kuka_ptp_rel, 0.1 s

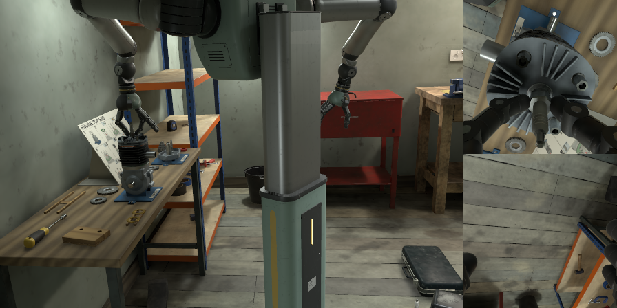R joints 84 137 -120 105 -44 7 6, 94 -635 202, 26 5 -96, 62 76 21, 117, tips 0 -68 145, 23 67 147, 0 67 147, -23 67 147. L joints 103 13 -127 88 -56 13 37, 553 82 260, 0 0 -100, 62 79 0, 16, tips 0 18 144, 23 -92 138, 0 -16 146, -23 -92 137. Torso joints 920. Base. Camera -784 1034 596, 64 -72 -27, -76 -65 -5

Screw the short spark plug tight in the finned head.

R: PTP_REL {A1 0.30, A2 -0.18, A3 -0.51, A4 -0.32, A5 0.25, A6 -0.07, A7 -0.16}
R: GRIP(117.7)
L: PTP_REL {A1 -0.19, A2 -0.26, A3 -0.23, A4 -0.23, A5 0.26, A6 0.14, A7 -11.12}
L: GRIP(1.1)
L: SET_ring({ring_x 0.0, ring_y 1.0, ring_z 1.5})
SET_torso({t1 2.6})
